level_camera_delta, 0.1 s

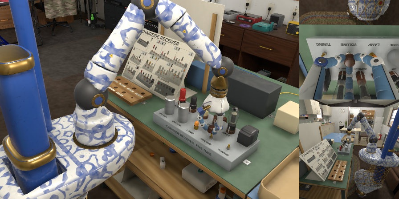R 255 630 869, 0 100 0, -21 0 98, 24, tips 0 -19 146, 19 11 145, -17 10 146. Base. Camera 1528, 1 51 86, 100 -3 0

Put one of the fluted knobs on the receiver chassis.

R502505499500500499484t500509496i488493494m513494493 B500500500
